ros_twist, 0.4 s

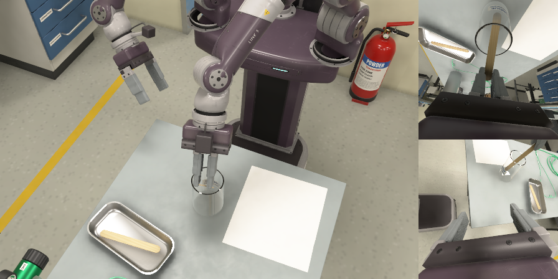R 392 -198 143, 30 64 -71, 92 2 40, 94. L 596 38 163, 51 13 -85, -21 98 2, 17. Camera 1015 242 893, -56 -26 -79, -40 91 -1

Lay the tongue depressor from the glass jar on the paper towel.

right_twist: {linear: {x: 0.000, y: 0.000, z: 0.000}, angular: {x: 0.00, y: 0.00, z: 0.00}}
right_gripper: {position: 0.094}
left_twist: {linear: {x: 0.003, y: 0.015, z: 0.212}, angular: {x: 0.06, y: -0.27, z: 0.01}}
left_gripper: {position: 0.011}
